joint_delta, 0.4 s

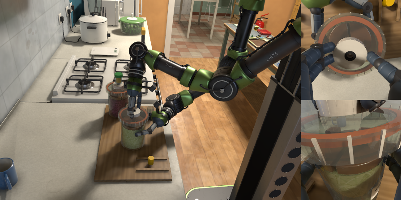R joints -17 -5 75 106 -37 -18, 586 -16 107, 97 20 -16, 21 -98 0, 99, tips 0 -59 145, 12 57 146, -12 58 146. L joints -32 32 72 -41 -109 -89, 590 -13 190, 0 0 -100, 32 95 0, 51, tips 0 34 145, 12 -33 147, -12 -34 147. Torso joints 798. Base. Camera 669 843 774, -14 -84 -53, -99 13 6

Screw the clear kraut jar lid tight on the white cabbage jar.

R500500500499500500485t500527500i500479501m500478501 L498472547504573383483t500487497i500511498m500510498 B500500500
